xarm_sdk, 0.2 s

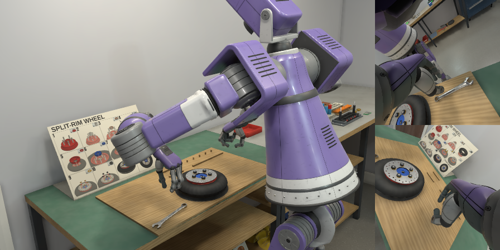R 356 -177 121, 0 0 -100, 87 50 0, 11, tips 17 29 107, 17 65 108, 6 44 74, -10 40 66. L 296 225 124, 0 0 -100, 99 15 0, 23, tips 15 -28 124, 24 -66 126, 7 -66 126, -10 -40 66. Base. Camera -591 967 709, 69 -65 -31, -70 -71 -5
right.set_servo_cartesian([356.1, -176.6, 120.8, -179.9, 0.1, 119.7])
right.set_gripper_position(96)
right.move_thumb(17.2, 28.7, 107.0)
right.move_index(17.4, 65.0, 108.1)
right.move_middle(6.3, 44.0, 73.5)
right.move_ring(-9.8, 40.4, 65.9)
left.set_servo_cartesian([295.8, 225.4, 123.7, 179.9, -0.2, 98.9])
left.set_gripper_position(207)
left.move_thumb(15.2, -27.7, 124.5)
left.move_index(23.8, -66.1, 125.7)
left.move_middle(6.7, -66.1, 125.6)
left.move_ring(-10.4, -39.8, 66.0)
base.move(0.0, 0.0, 0.0)

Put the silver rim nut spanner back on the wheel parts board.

finish()
